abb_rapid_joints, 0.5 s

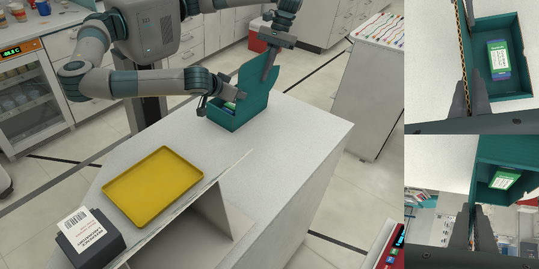R joints 93 38 -90 86 -44 56 -58, 666 -32 150, -5 81 -58, -100 -7 -1, 8. L joints 103 34 -89 89 112 -77 -30, 661 82 173, 4 -42 -91, -100 -7 -1, 2. Torso joints 633. Base. Camera 1212 -675 718, -57 48 -67, 66 75 -2
T_ROB_R: MoveAbsJ [93.2,37.5,-89.7,86.5,-44.0,56.2,-58.4], vmax, fine, tool0;
T_ROB_R: g_MoveTo 8.3;
T_ROB_L: MoveAbsJ [103.3,33.5,-88.8,89.0,112.5,-76.7,-30.5], vmax, fine, tool0;
T_ROB_L: g_MoveTo 2.5;
Set_torso [632.6];
Set_base [0.0,0.0,0.0];

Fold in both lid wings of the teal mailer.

T_ROB_R: MoveAbsJ [93.2,37.7,-89.9,87.0,-44.3,55.6,-58.1], vmax, fine, tool0;
T_ROB_R: g_MoveTo 0.0;
T_ROB_L: MoveAbsJ [105.2,37.7,-87.3,88.5,115.1,-80.7,-33.2], vmax, fine, tool0;
T_ROB_L: g_MoveTo 24.5;
Set_torso [634.2];
